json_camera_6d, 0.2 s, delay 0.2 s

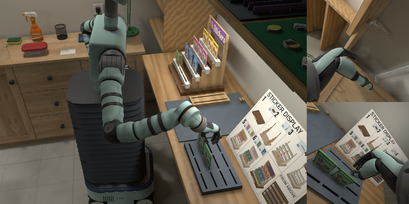R 221 152 1167, 8 77 63, 98 -18 10, 10, tips 13 28 104, 18 51 106, 4 51 106. L -186 -183 2040, 46 42 78, -64 77 -4, 81, tips 13 10 103, 18 -89 104, 3 -90 105. Base. Camera 1844, -1 -79 -62
{"right": {"position": [0.221, 0.152, 1.167], "rotation": [-0.189, -0.613, 0.767, 0.979, -0.179, 0.098], "gripper": 0.010, "thumb": [0.013, 0.028, 0.104], "index": [0.018, 0.051, 0.106], "middle": [0.004, 0.051, 0.106]}, "left": {"position": [-0.186, -0.183, 2.040], "rotation": [0.618, 0.481, -0.622, -0.640, 0.767, -0.043], "gripper": 0.081, "thumb": [0.013, 0.010, 0.103], "index": [0.018, -0.089, 0.104], "middle": [0.003, -0.090, 0.105]}, "base": [0.000, 0.000, 0.000]}

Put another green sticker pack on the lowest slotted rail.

{"right": {"position": [0.218, 0.176, 1.171], "rotation": [-0.187, -0.611, 0.769, 0.980, -0.173, 0.101], "gripper": 0.011, "thumb": [0.013, 0.028, 0.104], "index": [0.018, 0.051, 0.106], "middle": [0.004, 0.050, 0.106]}, "left": {"position": [-0.186, -0.183, 2.040], "rotation": [0.618, 0.480, -0.623, -0.640, 0.767, -0.043], "gripper": 0.081, "thumb": [0.013, 0.010, 0.103], "index": [0.018, -0.089, 0.104], "middle": [0.003, -0.090, 0.105]}, "base": [0.000, 0.000, 0.000]}
